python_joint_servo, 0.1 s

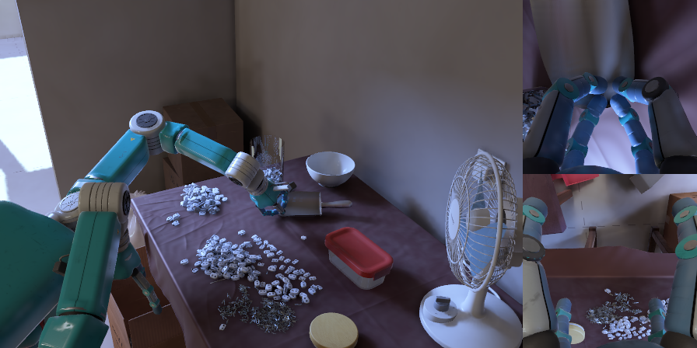R joints 125 16 -47 89 106 -115 18, 349 65 162, 0 0 -100, 0 100 0, 126, tips 0 -73 123, 72 0 123, 0 72 123, -72 0 123. L joints 116 115 -102 108 -113 73 -19, 484 639 22, 31 50 -80, 76 -65 -11, 13, tips 0 13 123, 13 0 123, 0 -13 124, -10 0 122. Torso joints 98. Camera 812 -530 849, -27 82 -51, 95 31 1
right.servo_j([2.189, 0.278, -0.815, 1.557, 1.849, -2.015, 0.310])
right.gripper.move(0.126)
right.move_thumb(0.000, -0.073, 0.123)
right.move_index(0.072, 0.000, 0.123)
right.move_middle(0.000, 0.072, 0.123)
right.move_ring(-0.072, 0.000, 0.123)
left.servo_j([2.026, 2.001, -1.788, 1.888, -1.973, 1.274, -0.340])
left.gripper.move(0.013)
left.move_thumb(0.000, 0.013, 0.123)
left.move_index(0.013, 0.000, 0.123)
left.move_middle(0.000, -0.013, 0.124)
left.move_ring(-0.010, 0.000, 0.122)
torso.move(0.098)

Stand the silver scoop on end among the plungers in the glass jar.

right.servo_j([2.190, 0.278, -0.815, 1.557, 1.849, -2.015, 0.309])
left.servo_j([2.017, 2.066, -1.765, 2.010, -1.988, 1.339, -0.268])
left.move_thumb(0.000, 0.013, 0.124)
left.move_middle(0.000, -0.014, 0.123)
left.move_ring(-0.022, 0.000, 0.126)
